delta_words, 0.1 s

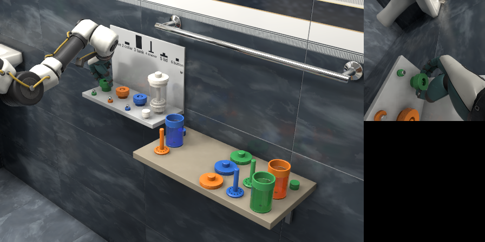R -259 664 1576, 27 93 24, -65 0 76, 39, tips 14 18 125, 23 72 125, 6 73 125, -10 43 56, -22 42 51. Base. Camera 760, 1 46 89, 100 -2 0

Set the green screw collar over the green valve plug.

R down 1 cw 3 close 15t502514498i499493499m500494499r499500500l501499500 B500500500
